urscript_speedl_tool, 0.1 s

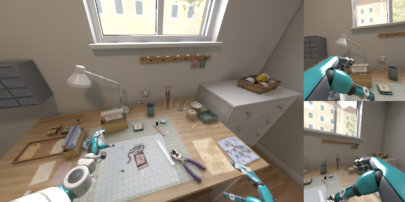R 206 314 108, -53 47 71, 57 -42 71, 63, tips 10 -8 81, 14 69 82, 3 70 83, -8 70 80, -19 69 68. L -189 370 277, 45 45 77, 64 44 -63, 63, tips 10 8 81, 14 -69 82, 3 -70 83, -8 -70 80, -19 -69 68. Camera 612, 0 55 84, 100 0 0

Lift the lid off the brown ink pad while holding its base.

speedl(in_tool([-0.006, 0.020, 0.022, 0.15, -0.20, -0.26]), a=5) # right
rq_move(0) # right
set_thumb([0.000, 0.000, 0.000]) # right
set_index([0.000, 0.000, 0.000]) # right
set_middle([0.000, 0.000, 0.000]) # right
set_ring([0.000, 0.000, 0.000]) # right
set_little([0.000, 0.000, 0.000]) # right
speedl(in_tool([0.087, -0.099, 0.137, -0.31, -0.13, 0.63]), a=5) # left
rq_move(0) # left
set_thumb([0.000, 0.000, 0.000]) # left
set_index([0.000, 0.000, 0.000]) # left
set_middle([0.000, 0.000, 0.000]) # left
set_ring([0.000, 0.000, 0.000]) # left
set_little([0.000, 0.000, 0.000]) # left
